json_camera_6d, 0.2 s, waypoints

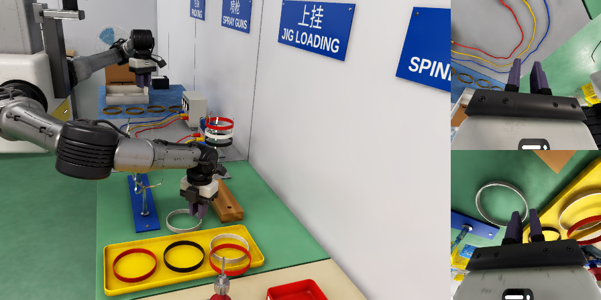R -76 177 980, -6 91 41, 89 23 -38, 16. L -330 -268 1374, -6 91 40, -66 27 -70, 20. Camera 623, 6 -91 -41
{"right": {"position": [-0.076, 0.177, 0.980], "rotation": [0.443, -0.341, 0.829, 0.895, 0.230, -0.383], "gripper": 0.016}, "left": {"position": [-0.330, -0.268, 1.374], "rotation": [0.746, 0.305, -0.592, -0.663, 0.266, -0.700], "gripper": 0.020}}

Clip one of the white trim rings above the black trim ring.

{"right": {"position": [-0.078, 0.210, 0.995], "rotation": [0.449, -0.339, 0.827, 0.892, 0.233, -0.388], "gripper": 0.016}, "left": {"position": [-0.331, -0.268, 1.373], "rotation": [0.747, 0.310, -0.588, -0.662, 0.264, -0.701], "gripper": 0.020}}
